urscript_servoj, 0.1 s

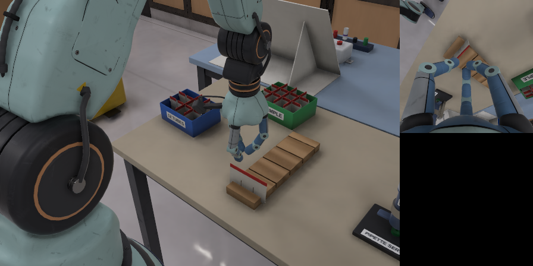R joints -8 32 121 0 20 -5, 406 64 114, 2 2 -100, 97 23 2, 12, tips 0 -24 146, 8 4 147, -7 4 146. Torso joints 308. Camera -101 -343 644, 55 59 -60, 70 -72 -6
servoj([-0.1440, 0.5531, 2.1160, -0.0027, 0.3577, -0.0879])
rq_move(234)
set_thumb([0.000, -0.024, 0.146])
set_index([0.008, 0.004, 0.147])
set_middle([-0.007, 0.004, 0.146])
set_torso([0.308])

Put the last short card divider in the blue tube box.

servoj([-0.1035, 0.5830, 2.1309, -0.0175, 0.3300, 0.0344])
rq_move(235)
set_index([0.007, 0.004, 0.147])
